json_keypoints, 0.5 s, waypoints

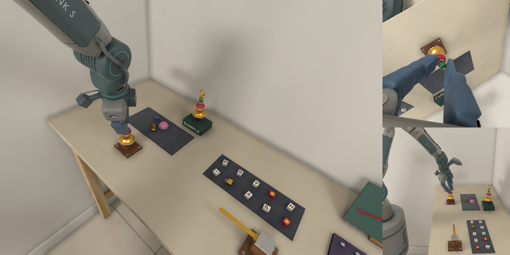R 496 173 107, 26 20 -94, 75 58 33, 21. Camera 192 -191 503, 67 32 -66, 51 -86 10
{"arm": {"points": [465.0, 148.9, 220.6, 480.7, 161.4, 100.5, 511.3, 185.0, 113.9]}}

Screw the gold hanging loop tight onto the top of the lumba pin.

{"arm": {"points": [467.3, 150.6, 232.9, 482.4, 162.4, 112.6, 513.1, 186.1, 125.8]}}
